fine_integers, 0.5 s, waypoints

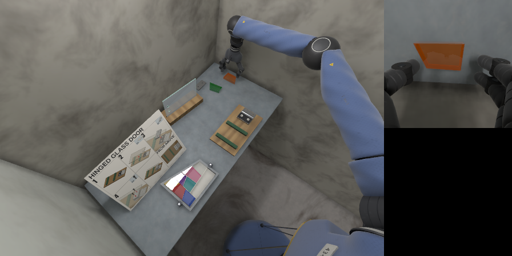R 897 -734 57, 1 1 -100, 100 1 1, 91, tips 0 -57 176, 15 56 178, -15 56 178. Base. Camera 465 131 990, 34 -35 -88, -77 -64 -4
89689,-73447,5703,-22111,-22304,-149,9082,0,-5739,17649,1517,5609,17839,-1517,5578,17826,0,0,0

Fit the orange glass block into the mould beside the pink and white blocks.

88435,-73190,5503,-22095,-22350,-142,9137,0,-5770,17650,1517,5645,17839,-1517,5613,17827,43,-12,3
